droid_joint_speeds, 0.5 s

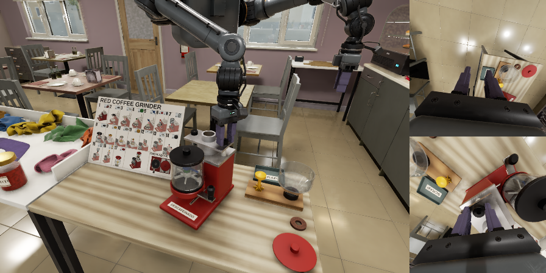R joints 98 26 -126 78 -60 15 -41, 560 -225 991, -2 0 -100, 8 -100 0, 33. L joints 107 22 -122 65 -74 25 -3, 619 241 1129, 0 0 -100, 71 -71 0, 34. Torso joints 542. Base. Camera 1095 -590 1344, -78 42 -47, 47 88 1

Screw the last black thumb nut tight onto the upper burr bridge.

[0.01, -0.02, -0.01, 0.01, -0.01, -0.04, -1.94, 0.64, 0.00, 0.00, 0.00, 0.00, 0.00, 0.00, 0.00, 0.64, -0.001, 0.000, 0.000, 0.000]
